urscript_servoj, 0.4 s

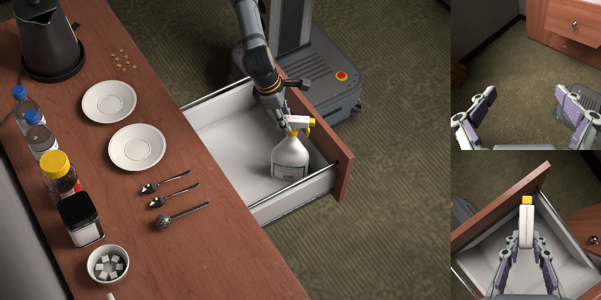R joints 32 36 51 49 -82 -75, 572 -463 252, 22 26 -94, 78 -62 2, 23. L joints -14 51 101 90 -53 118, 476 291 290, 45 -58 -68, -81 -59 -2, 106. Torso joints 747. Camera 1394 -1098 1615, -50 27 -82, 50 87 -1
servoj([0.5570, 0.6207, 0.8839, 0.8510, -1.4273, -1.3107]) # right
rq_move(199) # right
servoj([-0.2448, 0.8919, 1.7606, 1.5636, -0.9164, 2.0558]) # left
rq_move(0) # left
set_torso([0.747])

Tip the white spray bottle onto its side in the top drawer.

servoj([0.2184, 0.7976, 1.1811, 1.1502, -1.1946, -0.9916]) # right
rq_move(255) # right
servoj([-0.2447, 0.8913, 1.7593, 1.5636, -0.9164, 2.0546]) # left
